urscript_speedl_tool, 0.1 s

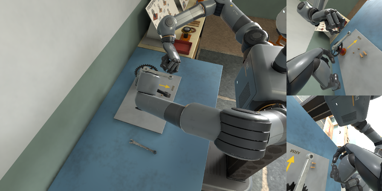R 92 665 663, -44 82 -37, 64 -1 -77, 0, tips 17 35 108, 25 55 109, 6 45 64, -14 42 57. L -27 674 557, -31 95 9, -13 5 -99, 21, tips 17 -21 107, 26 -72 109, 6 -44 75, -13 -40 66. Camera 1682, -2 79 61, 100 3 0

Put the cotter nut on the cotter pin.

speedl(in_tool([0.036, -0.167, -0.022, -0.12, -1.15, -0.35]), a=5) # right
rq_move(255) # right
set_thumb([0.000, 0.000, 0.000]) # right
set_index([0.000, 0.000, 0.000]) # right
set_middle([0.000, 0.000, 0.000]) # right
set_ring([0.000, 0.000, 0.000]) # right
speedl(in_tool([0.109, -0.191, -0.001, -0.15, 0.06, 0.03]), a=5) # left
rq_move(199) # left
set_thumb([0.000, 0.000, 0.000]) # left
set_index([0.000, 0.000, 0.000]) # left
set_middle([0.000, 0.000, 0.000]) # left
set_ring([0.000, 0.000, 0.000]) # left
